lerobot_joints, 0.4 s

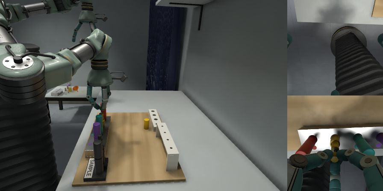R joints 7 64 -4 124 121 -136 -121, 332 -420 130, -1 1 -100, -90 -44 0, 7, tips 0 -12 146, 10 6 146, -10 6 146. L joints 106 10 -85 92 -114 119 -46, 452 -25 360, 0 0 -100, 0 -100 0, 142, tips 0 82 147, 71 -41 147, -71 -41 147. Torso joints 480. Base. Camera 76 -1011 400, 58 74 -33, 79 -61 4
{"right_j1.pos": 6.9, "right_j2.pos": 63.9, "right_j3.pos": -3.9, "right_j4.pos": 123.8, "right_j5.pos": 121.4, "right_j6.pos": -136.1, "right_j7.pos": -121.3, "right_grip.pos": 5, "right_thumb_x.pos": 0.0, "right_thumb_y.pos": -12.3, "right_thumb_z.pos": 146.0, "right_index_x.pos": 9.5, "right_index_y.pos": 5.5, "right_index_z.pos": 145.9, "right_middle_x.pos": -10.0, "right_middle_y.pos": 5.7, "right_middle_z.pos": 145.8, "left_j1.pos": 106.0, "left_j2.pos": 9.6, "left_j3.pos": -85.3, "left_j4.pos": 92.2, "left_j5.pos": -114.3, "left_j6.pos": 119.0, "left_j7.pos": -46.1, "left_grip.pos": 100, "left_thumb_x.pos": 0.0, "left_thumb_y.pos": 82.0, "left_thumb_z.pos": 146.6, "left_index_x.pos": 71.1, "left_index_y.pos": -41.1, "left_index_z.pos": 146.5, "left_middle_x.pos": -71.1, "left_middle_y.pos": -41.1, "left_middle_z.pos": 146.5, "t1.pos": 480.4, "forward.pos": 0.0, "left.pos": 0.0, "turn_left.pos": 0.0}

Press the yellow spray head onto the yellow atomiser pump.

{"right_j1.pos": 5.8, "right_j2.pos": 62.2, "right_j3.pos": -3.8, "right_j4.pos": 122.9, "right_j5.pos": 119.2, "right_j6.pos": -136.3, "right_j7.pos": -122.5, "right_grip.pos": 0, "right_thumb_x.pos": 0.0, "right_thumb_y.pos": -1.1, "right_thumb_z.pos": 140.6, "right_index_x.pos": -3.6, "right_index_y.pos": -3.3, "right_index_z.pos": 137.1, "right_middle_x.pos": 3.4, "right_middle_y.pos": -1.9, "right_middle_z.pos": 137.4, "left_j1.pos": 106.0, "left_j2.pos": 9.6, "left_j3.pos": -85.3, "left_j4.pos": 92.2, "left_j5.pos": -114.3, "left_j6.pos": 119.0, "left_j7.pos": -46.1, "left_grip.pos": 100, "left_thumb_x.pos": 0.0, "left_thumb_y.pos": 82.0, "left_thumb_z.pos": 146.6, "left_index_x.pos": 71.1, "left_index_y.pos": -41.1, "left_index_z.pos": 146.5, "left_middle_x.pos": -71.1, "left_middle_y.pos": -41.1, "left_middle_z.pos": 146.5, "t1.pos": 480.4, "forward.pos": 0.0, "left.pos": -0.1, "turn_left.pos": 0.0}
